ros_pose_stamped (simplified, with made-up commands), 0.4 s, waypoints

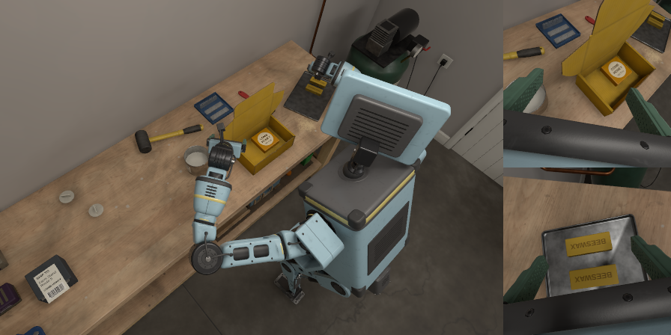R 624 -530 985, 23 -57 -79, -93 -38 0, 110. L 517 195 1177, 51 -61 -61, -77 -64 0, 110. Base. Camera -28 681 2234, 33 -38 -86, -67 -74 7
right_pose: {position: {x: 0.6241, y: -0.5303, z: 0.9853}, orientation: {x: 0.786, y: -0.528, z: 0.267, w: 0.180}}
right_gripper: {position: 0.1098}
left_pose: {position: {x: 0.5171, y: 0.1953, z: 1.1773}, orientation: {x: 0.813, y: -0.382, z: 0.399, w: 0.185}}
left_gripper: {position: 0.1100}
base: {forward: 0.0000, left: 0.0000, turn_left: 0.000}

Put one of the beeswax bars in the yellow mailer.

right_pose: {position: {x: 0.6384, y: -0.5565, z: 0.9240}, orientation: {x: 0.778, y: -0.539, z: 0.264, w: 0.184}}
left_pose: {position: {x: 0.5172, y: 0.1950, z: 1.1772}, orientation: {x: 0.812, y: -0.383, z: 0.398, w: 0.186}}
